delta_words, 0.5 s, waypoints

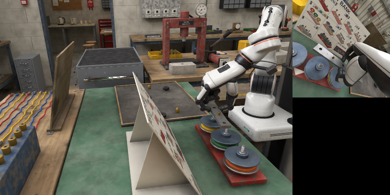R 244 374 772, -3 99 12, -100 -3 0, 12, tips 24 43 154, 25 90 155, 9 64 89, -14 60 80, -31 59 72. Base. Camera 501, -1 37 93, 100 3 0

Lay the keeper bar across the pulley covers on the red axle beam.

R right 22 down 3 near 61 ccw 5 close 12t502516493i502484493m500499500r500500500l501500500 B500500500
